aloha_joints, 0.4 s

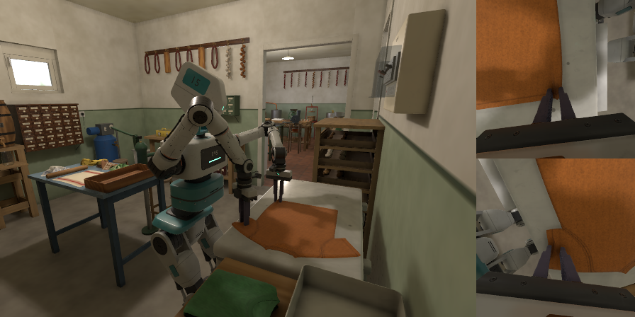R joints 139 3 -140 120 -46 37 10, 339 -64 865, 0 0 -100, 87 -49 0, 22. L joints 118 51 -124 118 -80 71 -27, 396 228 865, 0 0 -100, -100 -4 0, 16. Torso joints 303. Base. Camera 769 -909 1388, -46 85 -24, 88 48 -1
[2.054, 0.882, -2.167, 2.068, -1.395, 1.244, -0.463, 0.13, 2.434, 0.045, -2.450, 2.095, -0.807, 0.651, 0.178, 0.17, 0.303, 0.000, 0.000, 0.000]

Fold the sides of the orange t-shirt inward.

[2.047, 0.874, -2.167, 2.054, -1.398, 1.240, -0.468, 0.08, 2.426, 0.052, -2.458, 2.088, -0.814, 0.651, 0.169, 0.12, 0.302, 0.000, 0.000, 0.000]
